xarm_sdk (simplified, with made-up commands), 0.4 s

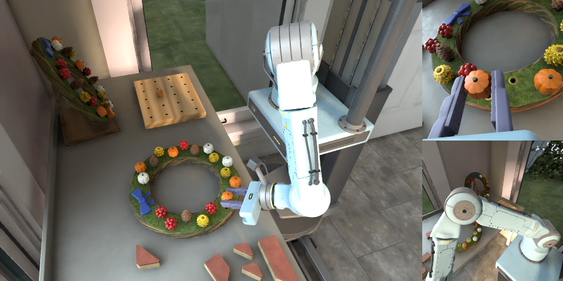R 432 323 75, 71 -61 -37, -65 -76 0, 29. Base. Camera 644 758 724, -25 -68 -69, -94 34 0
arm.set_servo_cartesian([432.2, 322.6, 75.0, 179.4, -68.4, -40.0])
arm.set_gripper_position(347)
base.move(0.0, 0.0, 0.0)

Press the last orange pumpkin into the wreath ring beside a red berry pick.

arm.set_servo_cartesian([432.4, 323.1, 64.5, 179.6, -68.4, -40.2])
arm.set_gripper_position(0)
base.move(0.0, 0.1, 0.0)
